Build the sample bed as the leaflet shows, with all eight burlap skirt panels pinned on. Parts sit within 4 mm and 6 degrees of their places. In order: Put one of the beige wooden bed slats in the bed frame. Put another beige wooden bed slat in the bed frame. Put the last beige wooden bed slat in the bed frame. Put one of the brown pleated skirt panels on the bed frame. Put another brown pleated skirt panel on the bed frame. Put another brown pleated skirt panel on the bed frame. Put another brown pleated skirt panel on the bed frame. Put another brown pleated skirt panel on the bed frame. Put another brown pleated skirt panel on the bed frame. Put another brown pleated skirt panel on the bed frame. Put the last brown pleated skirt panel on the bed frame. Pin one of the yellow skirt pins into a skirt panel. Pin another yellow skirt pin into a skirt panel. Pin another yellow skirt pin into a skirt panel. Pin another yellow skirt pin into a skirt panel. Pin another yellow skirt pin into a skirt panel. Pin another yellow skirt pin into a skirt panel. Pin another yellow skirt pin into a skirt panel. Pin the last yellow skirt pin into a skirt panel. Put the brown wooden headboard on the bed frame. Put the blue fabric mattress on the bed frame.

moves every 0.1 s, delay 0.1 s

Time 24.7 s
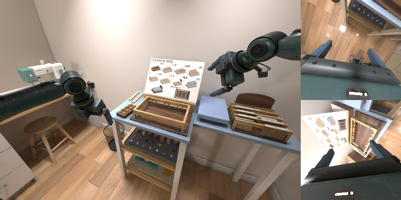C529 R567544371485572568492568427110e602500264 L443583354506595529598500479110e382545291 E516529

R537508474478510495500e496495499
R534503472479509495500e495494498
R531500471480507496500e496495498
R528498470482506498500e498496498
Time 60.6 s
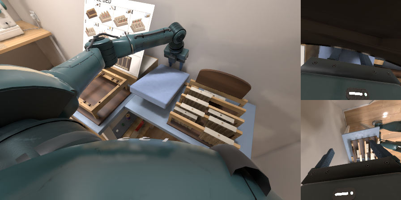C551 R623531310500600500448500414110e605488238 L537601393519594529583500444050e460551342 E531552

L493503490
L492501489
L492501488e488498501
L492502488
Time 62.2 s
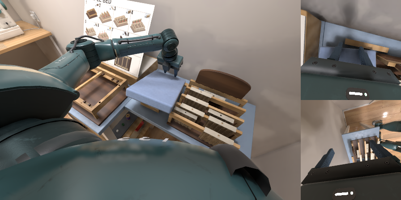C551 R623532310500600500448500414110e605488238 L528601380519594530583500445050e445552341 E531552

L500504498499503501500
L501504497499504501500
L501504497500505501500
L501503497500506501500
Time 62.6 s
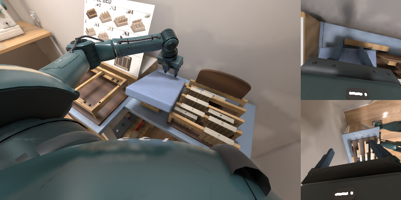C551 R623532310500600500448500414110e606488238 L529602379520594528581500442050e445552341 E531552

L501503497499505501500
L501503497499505501500
L501503498500504501500
hold
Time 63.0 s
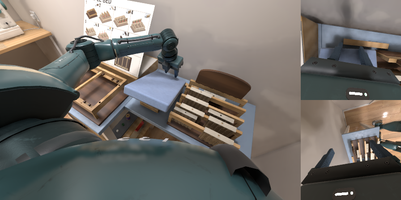C551 R623532310500600500448500414110e605488238 L529602379522594527577500436050e445552341 E531552

hold
L499503498
L499502498
L499501497
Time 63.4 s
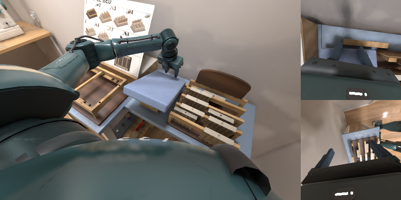C551 R623532310500600500448500414110e605488238 L529601379522594527577501436050e445552341 E531552

L499500497
L499500497
L499500497
L498500497
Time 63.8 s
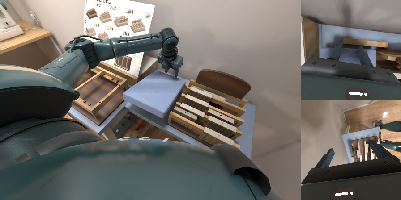C551 R623532310500600500448500414110e606488238 L529600378522594527576501436049e444552341 E531552

L498500498
L499500498
L499500498
L499500498
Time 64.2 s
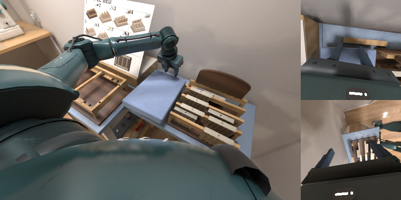C551 R623532310500600500448500414110e606488238 L528599377522594527576501435050e444552341 E531552

L499500498
L499500499
L499500499
L500499499
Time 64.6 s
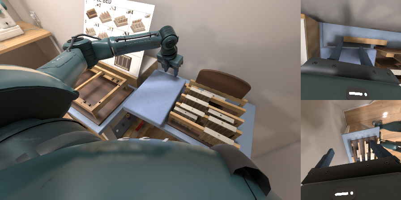C551 R623532310500600500448500414110e606488238 L528599377522594527576501435050e443551341 E531552

L500498500
L500496500
L500494500
L500492500
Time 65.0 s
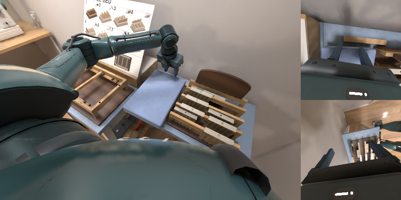C552 R623532310500600500448500414110e605488237 L528597376521594527576501435050e443551341 E531552

L500491500
hold
L500498500
hold
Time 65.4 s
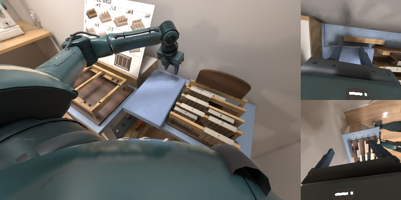C551 R623532310500600500448500414110e605488238 L528595376521594527576501435050e443550341 E531552

hold
L506498500499509500480
L512497500498519501500e508494502
L514498499497526502500
L512500498497529503500
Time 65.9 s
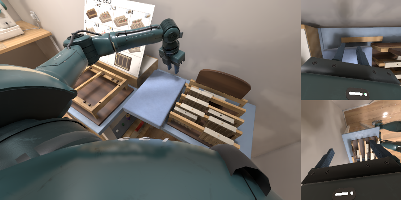C552 R623532310500600500448500414110e605488238 L531594376524595521564501423031e445549342 E531552

L511501498498531504500
L512500499499532504500
L512500499499532504500
L511500498499532504500
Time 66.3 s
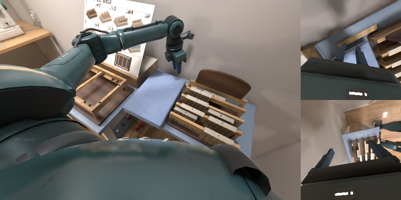C551 R623532310500600500448500414110e606488238 L536594376525597507524501403030e451548342 E531552

L511501499500532503500
L510501499500532503500
L510502499501532504500
L510503500502531504500
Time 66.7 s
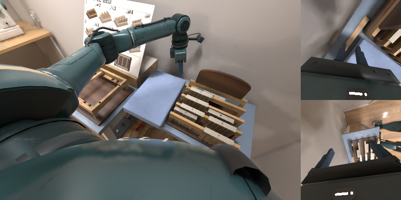C552 R623532310500600500448500414110e606488237 L540594375520598496478500402030e461547342 E531552

L509507500501526503500
L507509500501520502500
L504506500501511501500
hold
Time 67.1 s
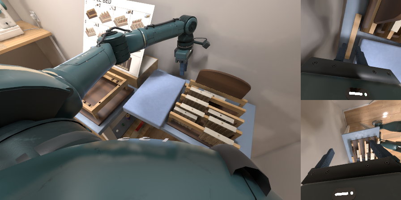C552 R623532310500600500448500414110e605488237 L544597375513599492446500416030e471546341 E531552

hold
L499509501500500500496
L498518501e500505500
L498523500500501500500
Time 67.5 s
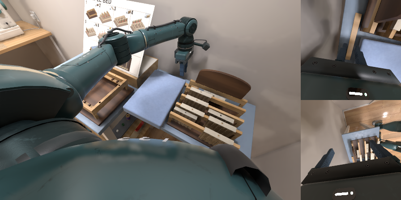C551 R623532310500600500448500414110e606488238 L544599376513599492445500416026e472547340 E531552

L499522500501502500500
L500522500
L500520500500500500500
L499512499
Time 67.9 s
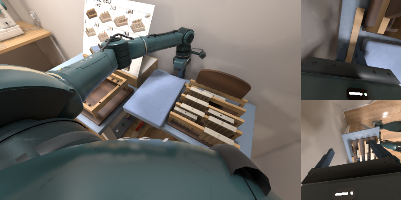C551 R623532310500600500448500414110e605488238 L543608376512599492444500417026e472550340 E531552

L499504498
L498500497
L498500497
hold
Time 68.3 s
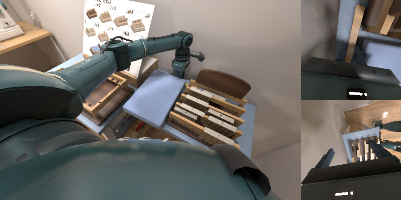C551 R623532310500600500448500414110e605488238 L543610375513599492444500417026e472552340 E531552

hold
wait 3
L500506500
L500511500
L500510500
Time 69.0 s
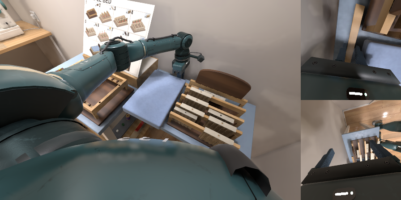C551 R623532310500600500448500414110e605488238 L542612375513599492444500417026e471553340 E531552

hold
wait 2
L500501500500500500474
hold
hold
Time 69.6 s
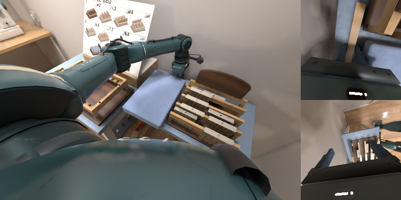C551 R623532310500600500448500414110e605488238 L543613375513599492444501417025e471554339 E531552

hold
hold
hold
L500492500
L501483500
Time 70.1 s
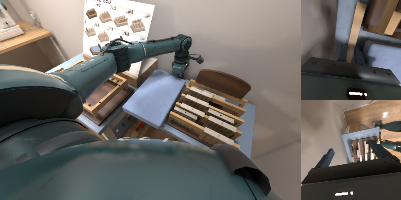C551 R623532310500600500448500414110e605488238 L542613375513599492444501417021e471554339 E531552

L501475501
L501471501
L501462501
L501452501e499474504
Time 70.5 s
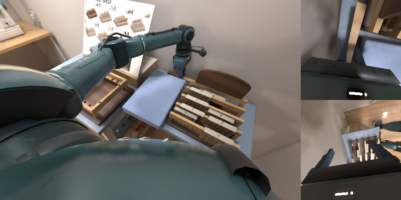C552 R623532310500600500448500414110e605488238 L543603375513599492444500417021e471550340 E531552

L500446501
L500445500
L501448500
L499454499
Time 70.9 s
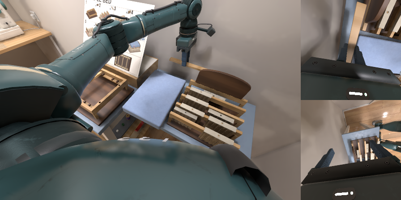C551 R623532310500600500448500414110e605488238 L543580375513599492444501417021e471539342 E531552

L493469494
L484483488
L470493481500499500500
L459497476500496500500e446505506
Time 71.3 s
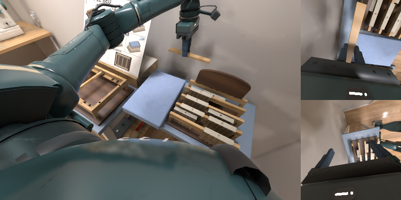C552 R623532310500600500448500414110e605488238 L538569371513599493444501417021e468534342 E531552

L452499476499488500500e442503502
L450500478499481501500
L450500481499477501500
L450500484500475500500
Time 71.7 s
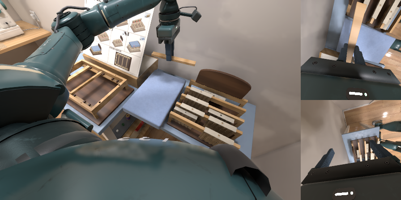C552 R623531310500600500448500414110e605488238 L518568362514599495461501408021e444535343 E531552

L449500486499473500500
L449500487499473501500
L449500488499473501500
L449500488500473501500
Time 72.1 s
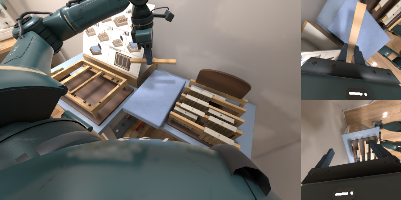C552 R623531310500600500448500414110e605488238 L497568356515599500498501400021e422536337 E531552

L448500488500472500500
L448500488500473500500
L449499488500473501500
L449500488499474501500
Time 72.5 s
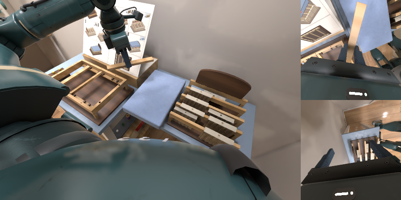C552 R623531310500600500448500414110e605488238 L476568351514599506537501407021e402535324 E531552

L449501488499474501500
L449504487500474500500
L453514488500475500500
L459525490500478501500
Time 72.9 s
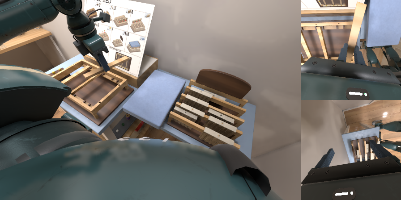C552 R623531310500600500448500414110e605488238 L454570345511599511569500428021e387533305 E531552

L468537493500484501500e485497464
L478544495500490501500
L488541497
L494533498
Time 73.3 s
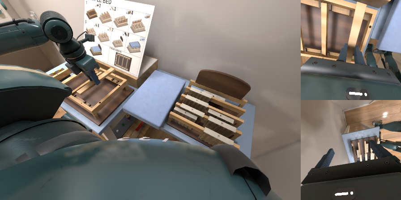C551 R623532310500600500448500414110e606488237 L443587343508599512583500444021e380531289 E531552

L499517500
L500505500
L500500500
hold
hold
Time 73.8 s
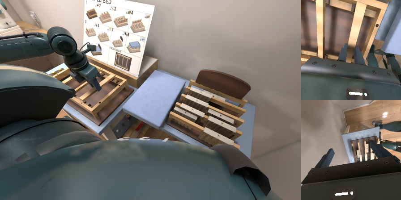C551 R623532310500600500448500414110e606488237 L442593342508599512583500444021e379530288 E531552

L501502501501500499500
L501504501
L501506501
L501506502
L501506501500500499500
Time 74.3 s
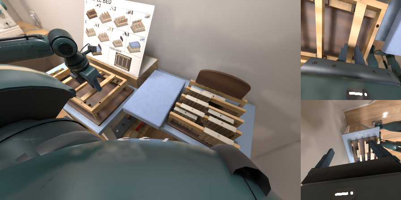C551 R623532310500600500448500414110e606488237 L442595343509599513583500444021e379530288 E531552

L500505500
L499505500
L500505501
L500505500
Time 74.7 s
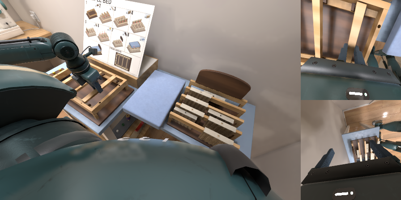C551 R623532310500600500448500414110e606488237 L442597343509599513583499444021e379530288 E531552

L500505500
L500505500
L500506500
L500506500
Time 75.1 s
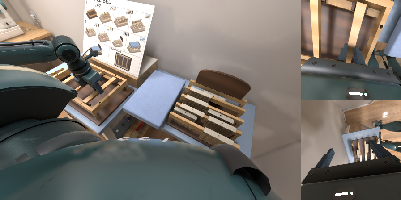C551 R623532310500600500448500414110e606488237 L442599343509599513583500444021e380530289 E531552

L500505500
L500505500
L500505500
hold
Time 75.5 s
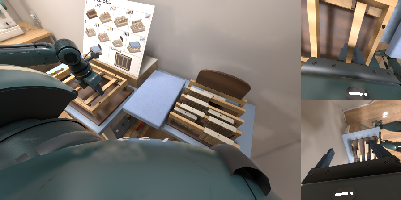C551 R623532310500600500448500414110e606488237 L442602343509599513583500444021e380530289 E531552

L500500500
hold
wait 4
L500500500500500500512
hold
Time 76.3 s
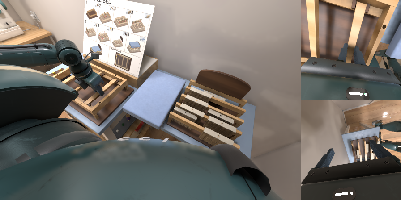C551 R623532310500600500448500414110e606488237 L442602343509599513583499444021e380530290 E531552

hold
hold
hold
hold
L500487500500500500540
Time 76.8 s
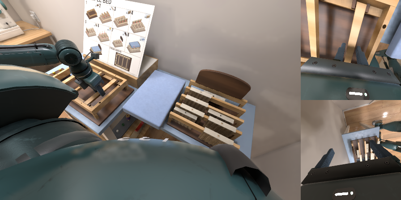C551 R623532310500600500448500414110e606488237 L442602343509599513583500444033e380530290 E531552

L501474499500500500540
L505466498499500501540
L512464496499500501540
L524470493498500502540
